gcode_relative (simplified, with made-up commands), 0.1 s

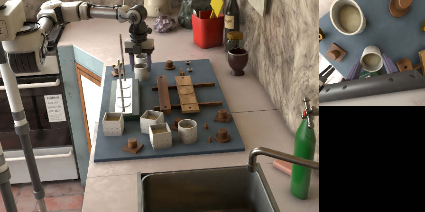R 626 229 59, 0 0 -100, 96 -27 0, 57. Base. Camera 641 -1421 767, 3 88 -48, 100 -6 -6

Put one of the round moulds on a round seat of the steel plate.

G91 G1 X1.6 Y-4.2 Z10.0 A0.0 B0.0 C0.0 S48.6
